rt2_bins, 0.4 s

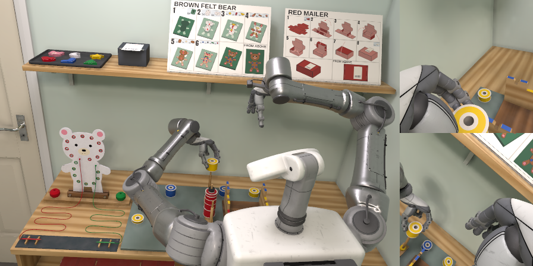R 554 -37 562, 0 0 -100, 100 0 0, 104, tips 9 -10 133, 25 112 135, 7 113 135, -11 113 131. L 732 71 251, -34 -32 -88, -69 72 0, 48, tips 13 -18 134, 26 -82 135, 7 -83 136, -11 -47 60. Base. Camera -537 326 1058, 88 -13 -46, -11 -99 7

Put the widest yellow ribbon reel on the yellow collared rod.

0 128 128 128 128 128 128 0 128 128 128 128 128 128 128 128 128 128 128 128 129 128 99 128 128 128 174 129 128 127 128 128 128 128 128 128 128 128 128 128 128 128
